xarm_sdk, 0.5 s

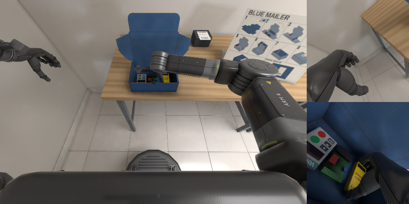R 550 -56 882, 0 -24 -97, 100 0 0, 92, tips 15 -7 124, 20 100 126, 4 100 126, -13 96 121, -27 98 106. L 464 450 1013, 0 0 -100, -100 1 0, 73, tips 15 -3 124, 21 -91 126, 4 -91 125, -12 -91 122, -27 -92 108. Base. Head 0 55. Camera 88 2 1355, 53 0 -85, 0 -100 0
right.set_servo_cartesian([550.1, -56.4, 881.8, 180.0, 14.0, 89.8])
right.set_gripper_position(818)
right.move_thumb(15.3, -7.4, 124.3)
right.move_index(20.1, 100.3, 125.9)
right.move_middle(3.7, 99.8, 125.8)
right.move_ring(-12.5, 96.2, 121.2)
right.move_little(-27.4, 97.8, 105.7)
left.set_servo_cartesian([463.9, 450.4, 1012.7, -179.8, -0.1, -90.3])
left.set_gripper_position(644)
left.move_thumb(15.3, -3.1, 124.4)
left.move_index(20.9, -90.7, 125.8)
left.move_middle(3.8, -90.8, 125.3)
left.move_ring(-12.3, -91.2, 121.6)
left.move_little(-27.4, -92.3, 108.0)
base.move(0.0, 0.0, 0.0)
head.move(-0.1, 55.0)

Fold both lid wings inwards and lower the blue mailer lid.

right.set_servo_cartesian([546.9, -56.6, 941.1, 180.0, 14.0, 89.8])
right.set_gripper_position(850)
right.move_thumb(15.4, -9.1, 124.3)
right.move_index(21.2, 102.2, 125.3)
right.move_middle(3.7, 102.8, 125.8)
right.move_ring(-12.5, 103.4, 121.3)
right.move_little(-27.3, 102.8, 102.8)
left.set_servo_cartesian([506.9, 399.1, 1042.0, -179.8, -9.5, -90.2])
left.set_gripper_position(606)
left.move_thumb(15.3, -6.2, 124.3)
left.move_index(20.9, -90.9, 124.8)
left.move_middle(3.8, -88.8, 125.3)
left.move_ring(-12.3, -88.6, 121.6)
left.move_little(-27.4, -88.3, 109.0)
base.move(0.2, -0.1, 0.0)
